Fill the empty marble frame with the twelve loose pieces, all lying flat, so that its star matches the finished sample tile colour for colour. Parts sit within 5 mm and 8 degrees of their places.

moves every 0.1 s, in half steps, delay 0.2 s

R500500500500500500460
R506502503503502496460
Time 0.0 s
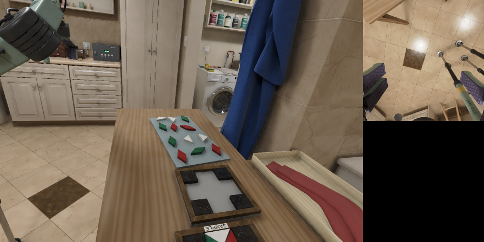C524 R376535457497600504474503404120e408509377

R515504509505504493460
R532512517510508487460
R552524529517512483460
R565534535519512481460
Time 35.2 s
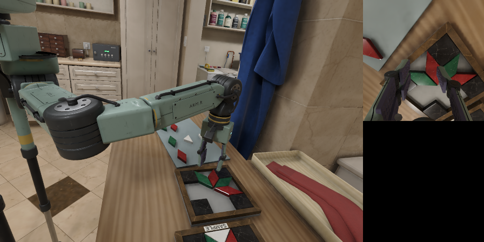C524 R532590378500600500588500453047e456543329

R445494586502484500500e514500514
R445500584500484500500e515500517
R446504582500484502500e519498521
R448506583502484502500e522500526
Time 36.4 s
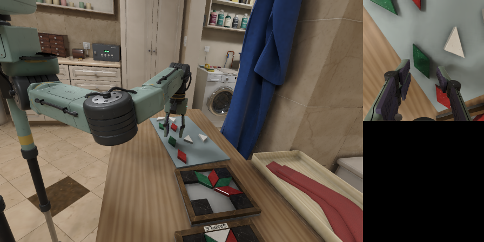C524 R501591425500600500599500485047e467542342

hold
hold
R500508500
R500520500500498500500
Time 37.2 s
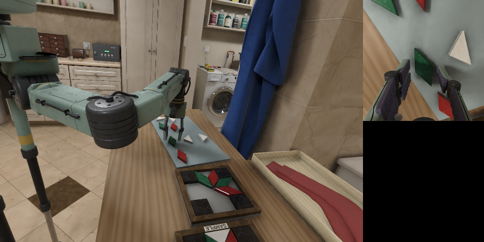C524 R500596426500600500599500487047e467545342

R500504500
R500502500
R500500500500500500480
hold
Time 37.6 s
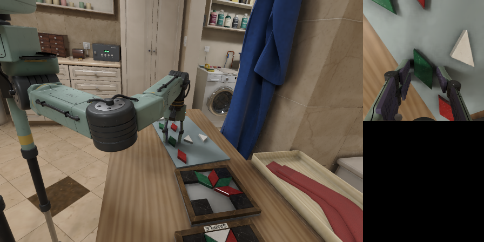C524 R500598426500600500599500487047e467546342

hold
hold
hold
hold
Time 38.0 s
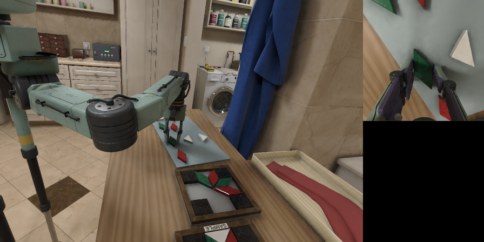C524 R500598426500600500599500487033e467546342

hold
R500492500500500500492
R500484498
R506470489500498500500
R514460474500494500500e488476484
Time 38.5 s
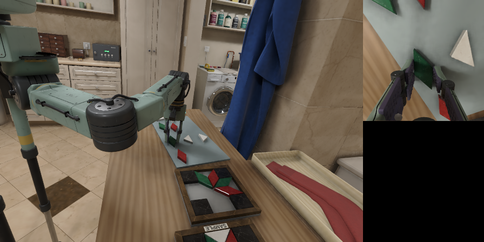C524 R500598426500600500599500487033e467546342

R529460450500492500500e482478477
R538468427500490500500e471484465
R547478411500488500500e468498460
R551482403500488500500e468496462
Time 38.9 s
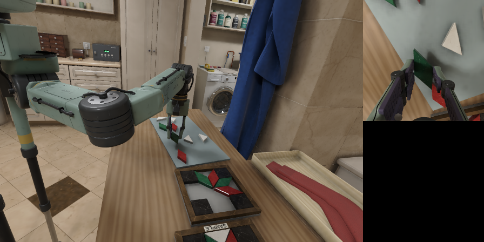C524 R504590420500600500600500491033e465542339

R553492399500488500500e467496464
R553498401498488498500
R553498401498488498500
R553500401498488500500
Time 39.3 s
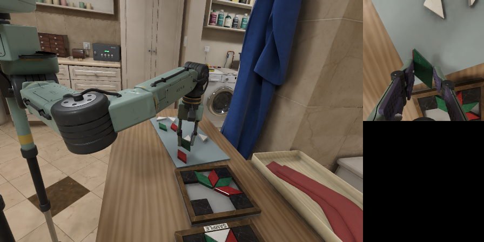C524 R514587399499600501600501500033e458542331

R553502401498488500500e486496488
R553506403498488498500e489498490
R553508401498488498500e491502492
R551514403500488498500e498502498
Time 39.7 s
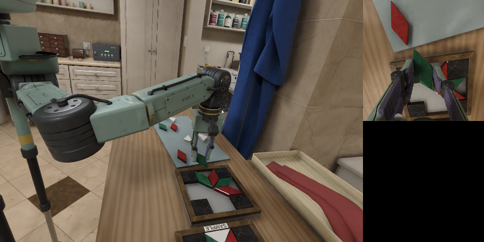C524 R526587378499600501600501509033e454542327

R547518415498488500500e505504505
R538518431498490500500e509504508
R526522454498492498500
R517522472498494498500
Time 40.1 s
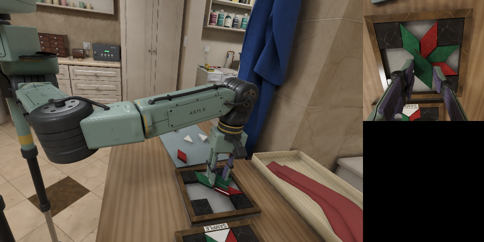C524 R537589357499600501598501518033e453543326

R508514489
hold
hold
hold
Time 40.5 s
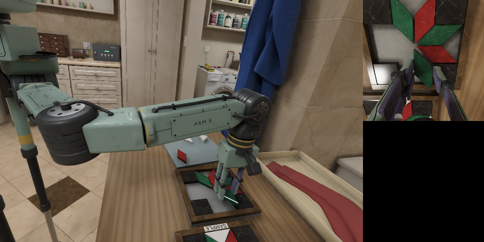C524 R541593350500600500597500523033e454545327

R500504500
R500508500
R500510500
R500510500
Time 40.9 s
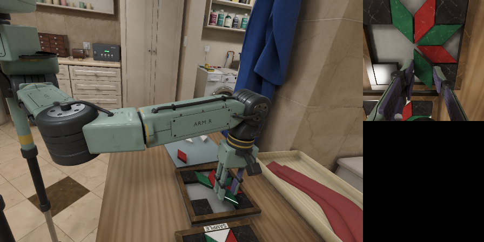C524 R541594350500600500597500523033e454545327

R502510500
R502508500
R502506502
R500502502
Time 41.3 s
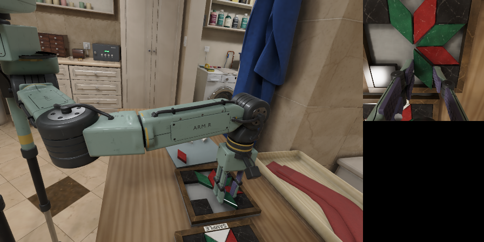C524 R541596350500600500597500523033e454546327

hold
hold
R500500500500500500510
R500500500500500500504
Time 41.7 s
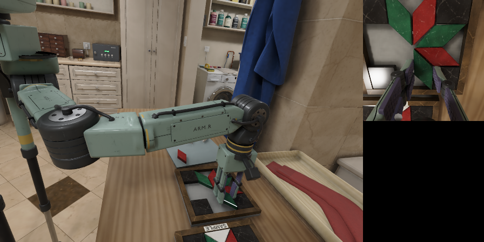C524 R541597350500600500597500523033e454547327

R500498500
R500494500
R500486502500498500510
R494476511500496500500
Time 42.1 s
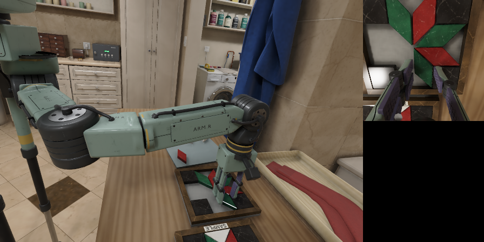C524 R541597350500600500597500523037e454547327

R488470526500492500500
R475472551500488500500e495484495
R464476573500484500500e493484495
R455482588500484500500e496492497
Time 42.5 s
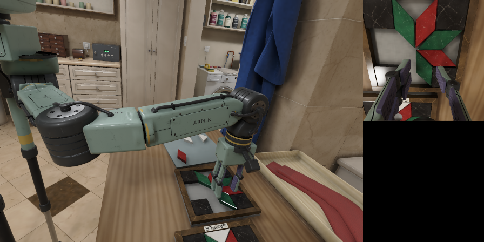C524 R540592353500600500597500526047e454545327

R451488597502484500500e504502503
R453492600502482502500e511500510
R451498601502482502500e516500515
R451500599500482502500e517500517
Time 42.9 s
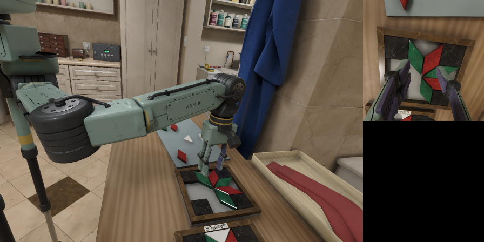C524 R532588368501600499593500535047e453543326

R451500599500482500500e523502522
R451500599502484500500e526502527
R451500599502484502500e529500531
R451502597502482502500e532498538
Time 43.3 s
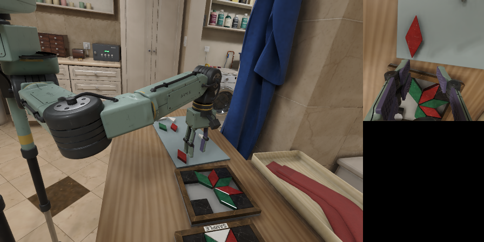C524 R520587393501600499587500549047e457543330

R451502599502482500500e534498542
R451500599500482500500e537498549
R451498597500482500500e539496557
R451502601502482502500e538496561
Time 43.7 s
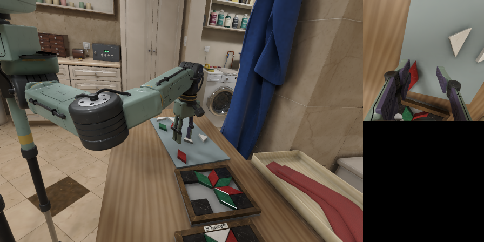C524 R509588415500600500580500560047e464542338

R451504599502484502500e536496563
R451506599502484500500e537498573
R451508597502482500500e534500577
R457512586500482500500
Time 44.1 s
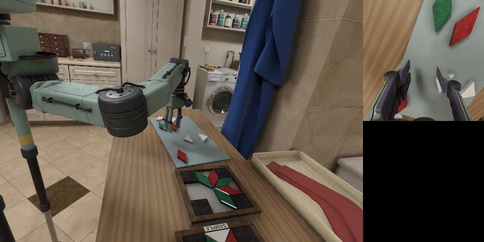C524 R499588436500600500571500570047e472541351

R466512571500484500500
R478514547502488500500
R485514530502492500500
R494508513502496500500
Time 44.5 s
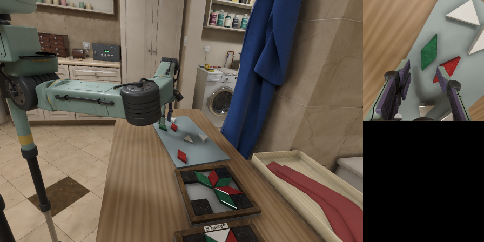C524 R489590455500600499562501579047e479541366

hold
hold
hold
hold
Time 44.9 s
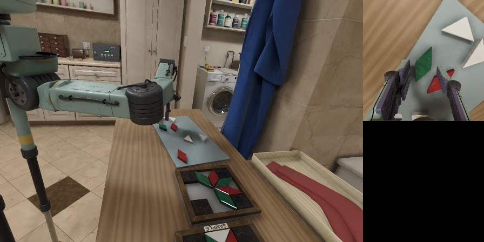C524 R487592459500600500558500581047e480543370

R500510500
R500520500
R500526500
R500524500e500506500
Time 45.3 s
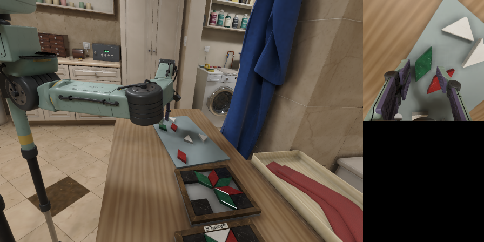C524 R487592459500600500559500581047e480543369

R500518500
R500510500
hold
hold
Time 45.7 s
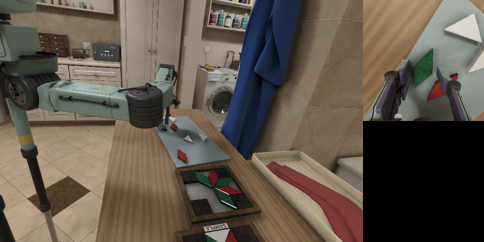C524 R487598459500600500559500581047e480545369

R500500500500500500480
hold
hold
hold
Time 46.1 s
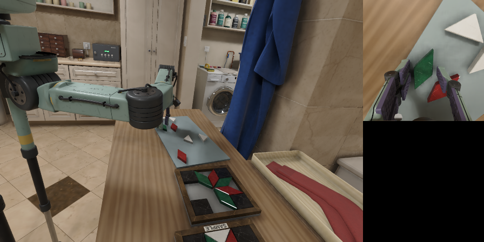C524 R487598459500600500559500581046e480546369

hold
hold
R500498500500500500492
R500492500
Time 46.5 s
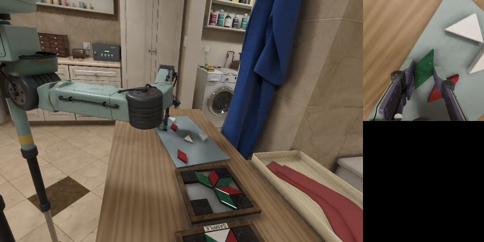C524 R487598459500600500559500581033e480546369

R500484498
R504470488500508500500
R508462475500516500500
R516460450500526500500
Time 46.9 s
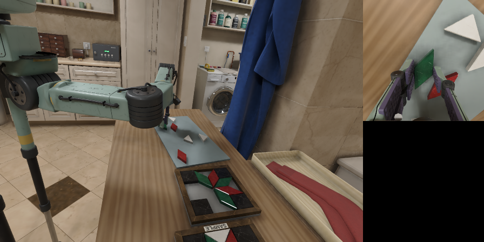C524 R487597459500600500559500581033e479545369

R524468427500532500500e476478437
R531476414500536500500
R534482404498536502500
R534492404498536502500
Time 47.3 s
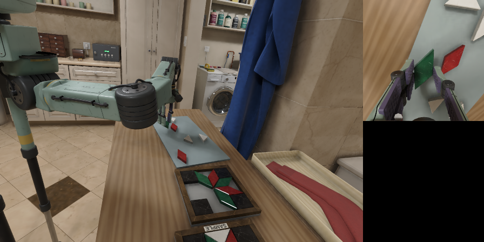C524 R491589449500600501572499569033e476541360

R536496403500536500500e457498428
R534498404500536500500e455494432
R532500404498536500500
R534502404498536500500
